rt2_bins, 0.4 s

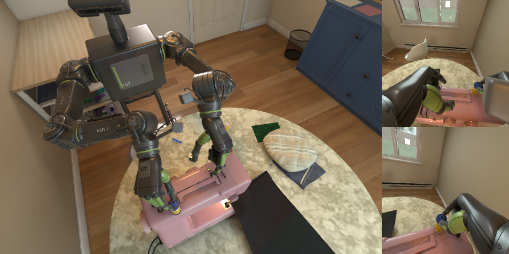R 684 -52 356, 47 21 -86, 76 -58 28, 3, tips 15 34 125, 15 60 126, 7 44 65, -10 42 57, -22 42 52. L 642 69 384, 23 -56 -79, -93 -38 0, 32, tips 15 -14 124, 15 -79 125, 6 -44 74, -10 -40 66, -21 -39 60. Base. Camera 833 -36 884, -53 21 -82, 42 90 -5

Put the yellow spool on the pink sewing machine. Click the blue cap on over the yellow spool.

0 130 127 127 128 128 128 255 128 128 128 128 128 128 128 128 128 128 128 128 128 128 128 128 128 128 128 128 128 169 128 128 128 128 128 128 128 128 128 128 128 128 128 128 128 128 128 128
